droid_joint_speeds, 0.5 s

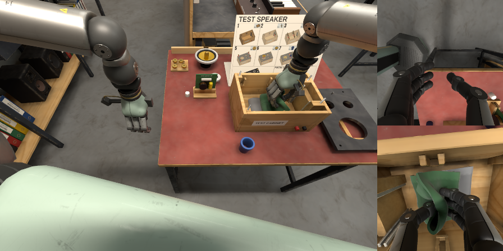R joints 105 22 -124 67 -73 26 30, 633 -233 889, -8 -1 -100, -23 97 1, 5, tips 0 -7 142, 23 8 145, 0 16 146, -23 11 144. L joints 120 51 -124 132 -71 7 -4, 399 248 910, 0 1 -100, 99 16 0, 27, tips 0 23 145, 23 -21 147, 0 -22 147, -23 -21 147. Torso joints 692. Base. Camera 123 16 1404, 52 12 -85, 23 -97 0

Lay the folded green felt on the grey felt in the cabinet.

[0.08, -0.03, -0.03, 0.06, 0.00, 0.06, 0.07, 1.00, 0.000, 0.000, 0.000, 0.000, 0.000, 0.000, 0.000, 0.000, 0.000, 0.000, -0.003, 0.001, 0.00, 0.00, 0.00, 0.00, 0.00, 0.00, 0.00, 0.79, 0.000, 0.000, 0.000, 0.000, 0.000, 0.000, 0.000, 0.000, 0.000, 0.000, 0.000, 0.000, 0.000, 0.000, 0.000, 0.000]
